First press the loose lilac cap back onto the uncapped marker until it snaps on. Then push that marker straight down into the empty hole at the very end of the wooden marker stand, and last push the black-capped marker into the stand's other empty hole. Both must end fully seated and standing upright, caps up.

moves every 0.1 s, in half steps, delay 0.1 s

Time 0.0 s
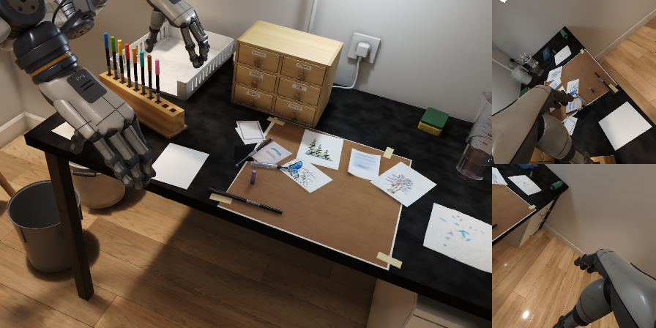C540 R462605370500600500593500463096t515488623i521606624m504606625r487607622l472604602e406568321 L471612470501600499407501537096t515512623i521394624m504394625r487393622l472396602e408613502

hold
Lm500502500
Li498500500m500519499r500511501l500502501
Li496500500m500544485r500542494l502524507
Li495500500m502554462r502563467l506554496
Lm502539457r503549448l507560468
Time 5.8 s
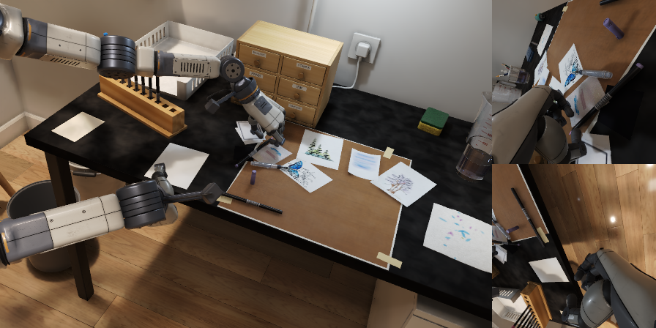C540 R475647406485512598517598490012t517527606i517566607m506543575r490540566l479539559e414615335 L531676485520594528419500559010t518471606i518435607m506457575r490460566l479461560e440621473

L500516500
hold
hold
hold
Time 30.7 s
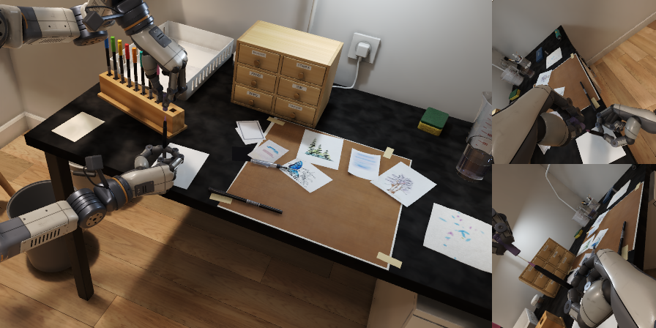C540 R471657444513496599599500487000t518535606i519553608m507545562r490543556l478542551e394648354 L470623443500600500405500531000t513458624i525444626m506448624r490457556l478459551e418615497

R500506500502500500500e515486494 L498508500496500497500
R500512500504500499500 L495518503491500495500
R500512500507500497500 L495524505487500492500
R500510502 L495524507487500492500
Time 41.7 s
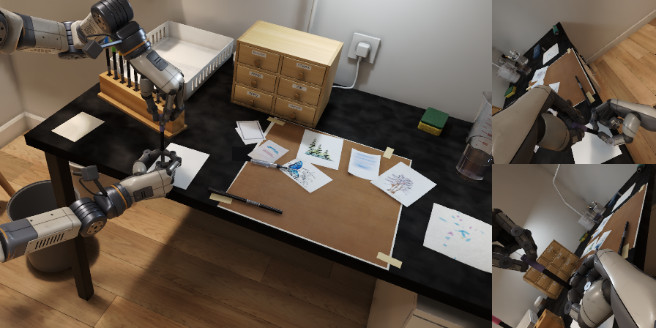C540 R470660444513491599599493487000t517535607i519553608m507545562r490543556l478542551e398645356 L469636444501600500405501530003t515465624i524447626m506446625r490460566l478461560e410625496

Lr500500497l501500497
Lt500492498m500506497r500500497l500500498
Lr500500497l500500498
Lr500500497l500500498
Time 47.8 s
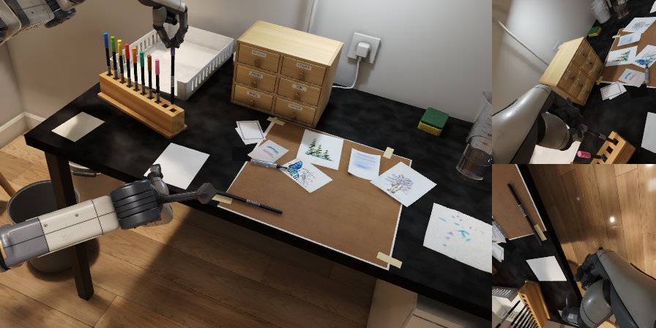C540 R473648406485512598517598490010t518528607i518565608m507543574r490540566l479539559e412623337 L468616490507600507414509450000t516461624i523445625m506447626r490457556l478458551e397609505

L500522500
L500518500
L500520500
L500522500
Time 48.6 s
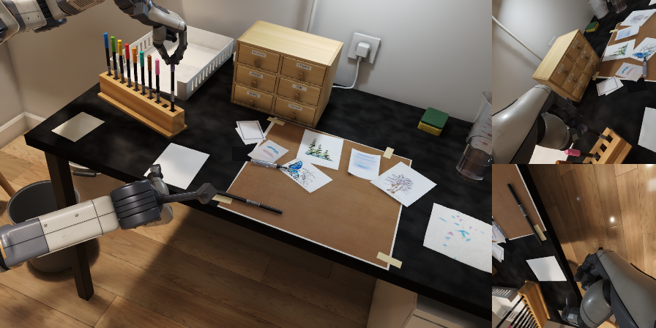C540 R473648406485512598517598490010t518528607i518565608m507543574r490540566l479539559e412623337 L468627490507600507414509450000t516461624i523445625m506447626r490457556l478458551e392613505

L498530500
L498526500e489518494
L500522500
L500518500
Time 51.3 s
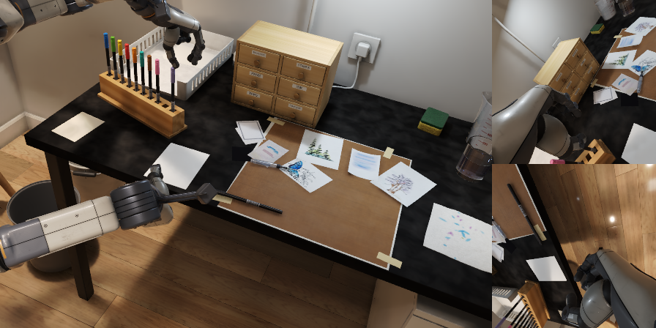C540 R473648406485512598517598490010t518528607i518565608m507543574r490540566l479539559e412623337 L477620478506600507420509441026t515474624i524433625m506433625r490460566l478461560e409601504

hold
Lt500504501i499494502m500503498
Lt500515503i497482503m499516486
L500500498t500528501i496470500m499521470
Lt501531498i494470497m500517460
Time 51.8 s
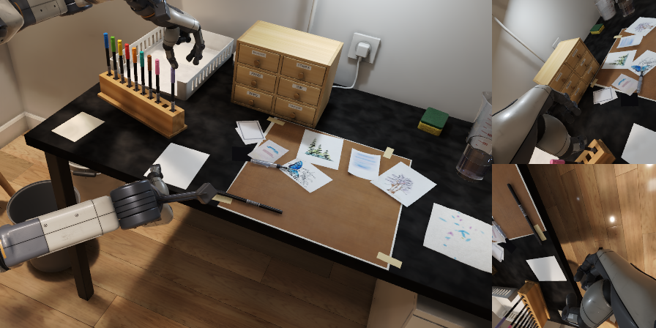C540 R473648406485512598517598490010t518528607i518565608m507543574r490540566l479539559e412623337 L477620478506600507420509441033t515480626i523425627m506440620r490460566l478461560e408601504

Lt501523496i494481496m501507467
Lm501502484
Li498498499m500501494
Lm500500497
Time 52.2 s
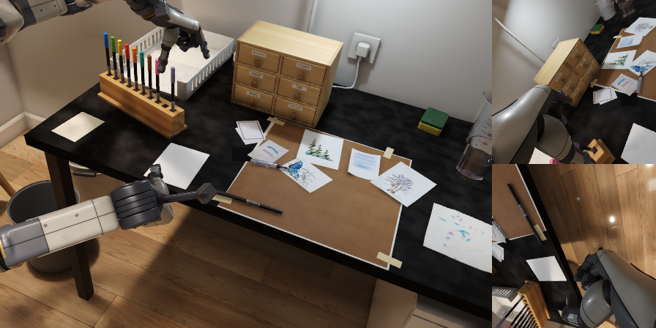C540 R473648406485512598517598490010t518528607i518565608m507543574r490540566l479539559e412623337 L477620478506600507420509441070t515511623i516395624m506457577r490460566l478461560e409601504

hold
hold
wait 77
Le505508497
hold
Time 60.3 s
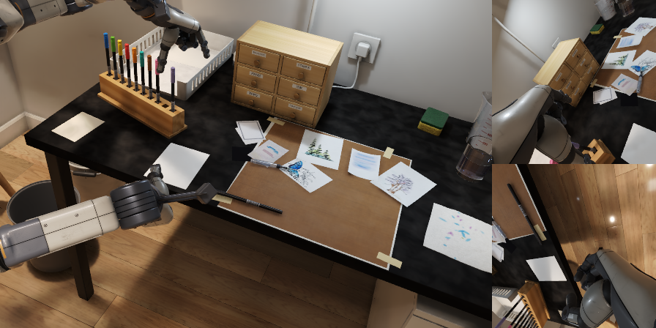C540 R473648406485512598517598490010t518528607i518565608m507543574r490540566l479539559e412623337 L477620478506600507420509441072t515512623i515395624m506457575r490460566l478461560e409601504

Le507516495
hold
Le509518493
Le509522493
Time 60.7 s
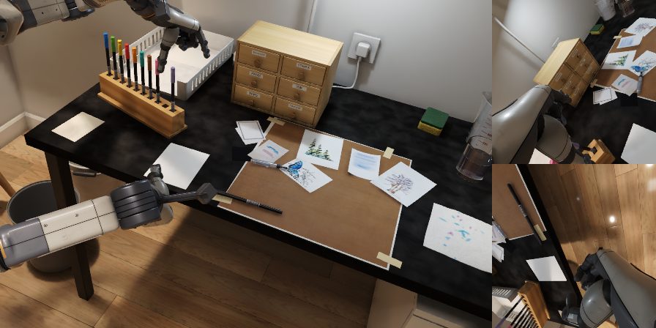C540 R473648406485512598517598490010t518528607i518565608m507543574r490540566l479539559e412623337 L477620478506600507420509441072t515512623i515395624m506457575r490460566l478461560e410604503

Le509522491
L500506498498498500500t500487502i500512502
L499524492492492499500t500483500i500518498
L500544488486484498500t500484497i500515496
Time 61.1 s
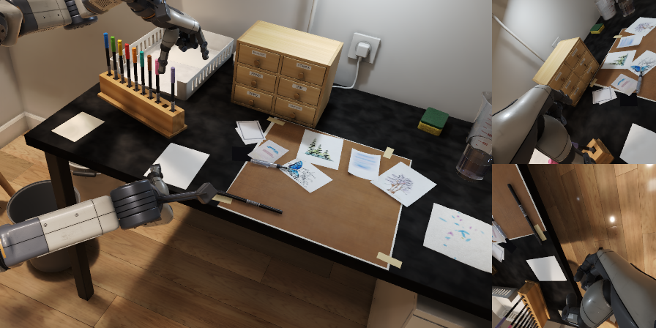C540 R473648406485512598517598490010t518528607i518565608m507543574r490540566l479539559e412623337 L477621477506600505421508439061t516505624i515402625m506457575r490460566l478461560e411608502

R500500500 L498558484481478495500t500489491i500513485
L499564480479476495500t500488484i500511485
L504566474481476495500t500490486i501510489
L511562469484478498500t500489491i501510496
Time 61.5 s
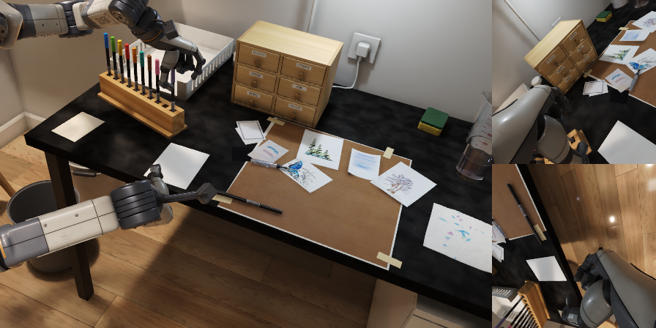C540 R473648406485512598517598490010t518528607i518565608m507543574r490540566l479539559e412623337 L477634473510599492432501426032t516486612i516423609m506457575r490460566l478461560e409614501

L517550466488482498500t501490497i502511499e523488495
L522540463492484501500t502489499i501505500e537468496
L521532467496486501500i500504500e542464492
L520522475502490502500t500503500m500500499r500500499l500500499e539488486
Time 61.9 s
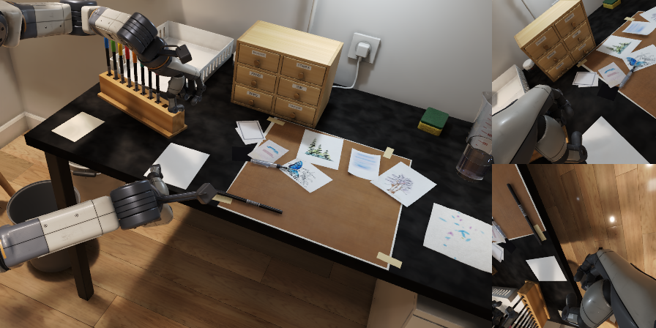C540 R473648406485512598517598490010t518528607i518565608m507543574r490540566l479539559e412623337 L481644465512598486443495418014t517474606i518433608m506457574r490460566l478461560e414611500

L520518477502494502500t499503500i500502500m501500500r500500499e536520475
L520514477502494502500t499500500m500499500r499500500e533538469
L523516471502494502500t500497500m500500501r500500501l501500500e537546459
L532520460503492505500t500499500
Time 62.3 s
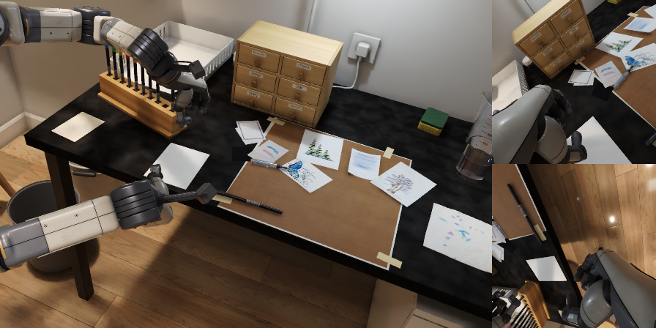C540 R473648406485512598517598490010t518528607i518565608m507543574r490540566l479539559e412623337 L485648460511599488448495415014t517474606i517434608m506456574r490460566l478461559e422614495

L542526450505488507500t500499499i500503499m500500499r500500499
L545528444507488507500t501500500i500501500m500500499r500500499e561518428
L545528446507488505500t500497499i500502499e560490438
L544526448507486505500t500500501i500499501e554488435
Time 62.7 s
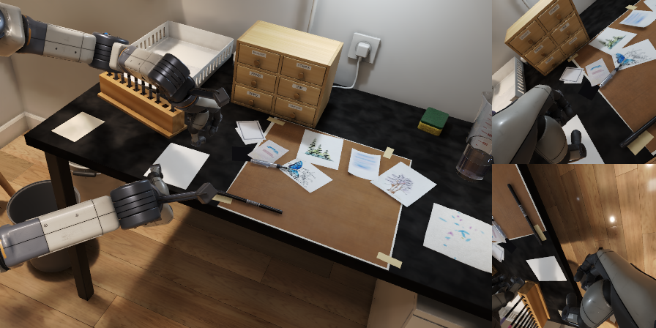C540 R473648406485512598517598490010t518528607i518565608m507543574r490540566l479539559e412623337 L494654449506600493456497410012t517473606i518436607m506457574r490460566l479461559e433622481

L545526446505488505500t500499501m500500501r500500501e548498426
L547526446505488505500e541502419
L542530450505488505500
L535540459505490505500
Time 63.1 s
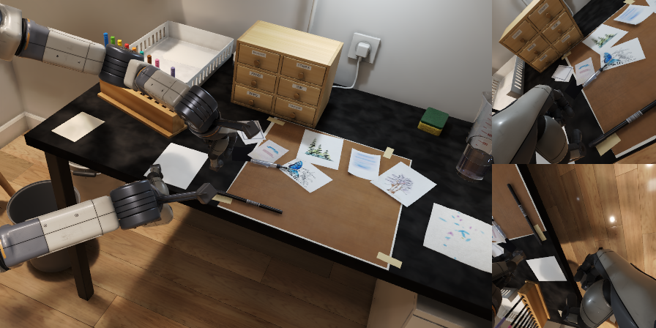C540 R473648406485512598517598490010t518528607i518565608m507543574r490540566l479539559e412623337 L504659438502600498465499406011t517472607i518435608m506457574r490460566l479461559e444621464

L525550469506492503500
L513554484
L503548496
L500528502
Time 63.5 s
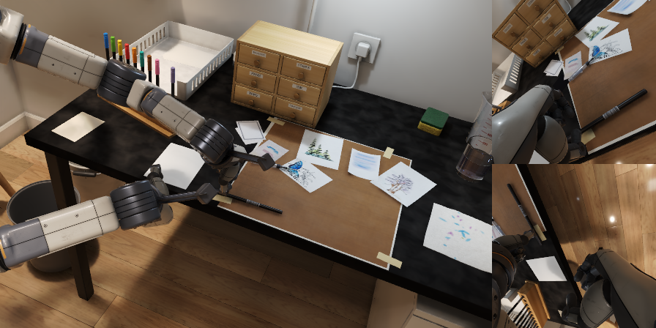C540 R473648406485512598517598490010t518528607i518565608m507543574r490540566l479539559e412623337 L508670433500600501470501405011t517472607i518435608m506457574r490460566l479461559e447623451

hold
hold
L497508504
L493520505
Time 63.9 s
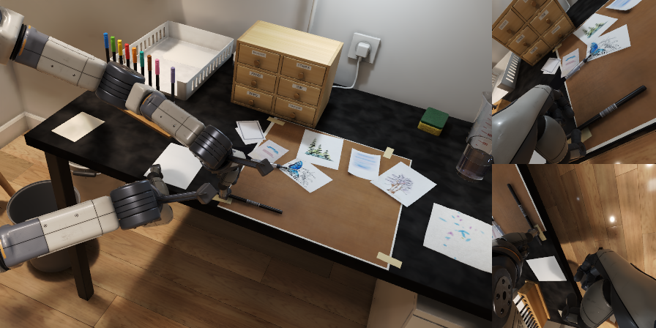C540 R473648406485512598517598490010t518528607i518565608m507543574r490540566l479539559e412623337 L508672433500600501469501405011t517472607i518435608m506457574r490460566l479461559e447624451

L495524505
L498520502
L498518500
L500516500
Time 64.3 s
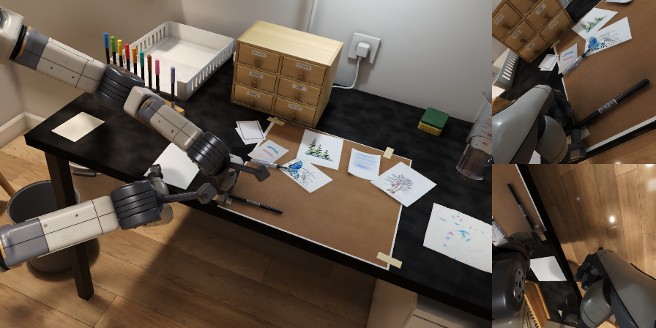C540 R473648406485512598517598490010t518528607i518565608m507543574r490540566l479539559e412623337 L507677433500600501469501405011t517472607i518435608m506457574r490460566l479461559e446626451

L500512500
L500510500
L500508500
L500508500
hold
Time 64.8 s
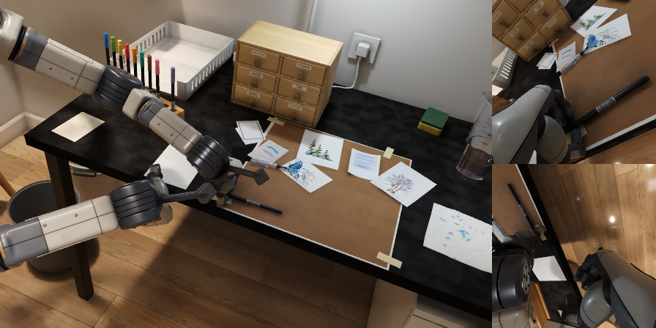C540 R472648406485512598517598490010t518528607i518565608m507543574r490540566l479539559e412623337 L508679434501600501470501405010t517471606i518435607m506457574r490460566l479461559e445627451

hold
Lt500495500i500505500
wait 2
Li501504501
hold
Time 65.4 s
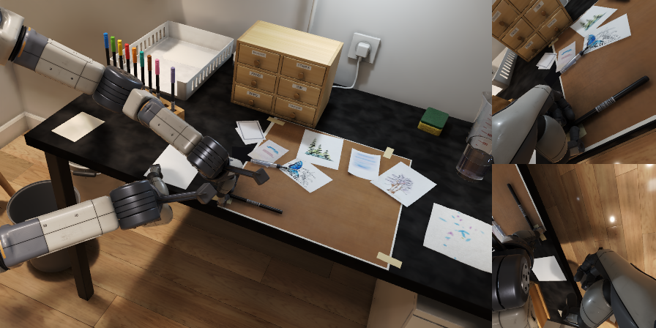C540 R473648406485512598517598490010t518528607i518565608m507543574r490540566l479539559e412623337 L508679434501600501470501405004t517467606i518440607m506457574r490460566l479461559e445627451

Lt500498501i500504501
Lt501497501i500504501
Lt501497500i500504500
Lt500499500i500502500
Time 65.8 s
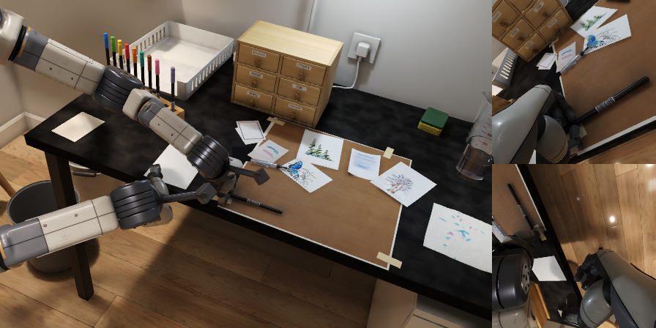C540 R472648406485512598517598490010t518528607i518565608m507543574r490540566l479539559e412623337 L508679434501600501470502405000t517464607i519444608m506457574r490460566l479461559e445627451

Lt500500499i500501499m500500499r500500499
Lt501498498i501503498m500500497r500500497l500500498
Lt501496497i501505497
Li501504499m500500497r500500497l501500497
L498506498t500495498i500505499m500500497r500500497
